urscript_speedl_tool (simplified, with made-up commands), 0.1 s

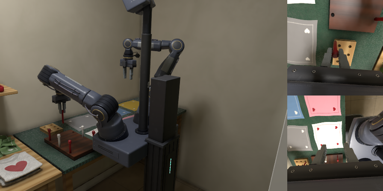R -97 277 1444, 0 100 0, 78 0 -63, 45. L -539 523 1392, 0 100 0, -63 0 -78, 17. Base. Camera 680, 1 27 96, 100 -4 0

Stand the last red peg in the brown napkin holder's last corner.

right: speedl(in_tool([0.000, 0.000, 0.000, 0.00, 0.00, 0.00]), a=5)
right: rq_move(152)
left: speedl(in_tool([0.172, -0.038, -0.007, 0.00, 0.00, 0.00]), a=5)
left: rq_move(255)
set_base([0.000, 0.000, 0.00])
